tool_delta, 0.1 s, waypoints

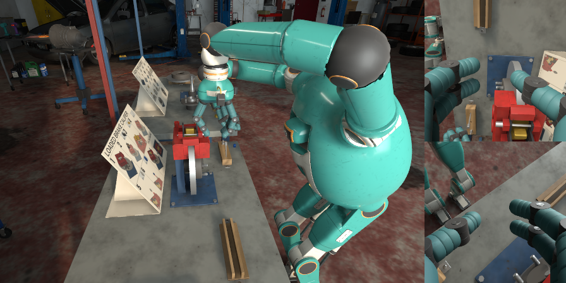R 82 436 875, 45 73 -51, -52 -26 -82, 28, tips 0 -23 145, 12 22 146, -12 22 147. L 7 324 629, -1 100 0, -100 -1 -10, 30, tips 0 24 145, 12 -23 147, -12 -23 147. Base. Camera 686, 0 49 87, 100 1 0

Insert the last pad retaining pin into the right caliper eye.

R492476503480516517501t500500500i500500500m500500500 L499500500500500501501t500500500i500500500m500500500 B501500500
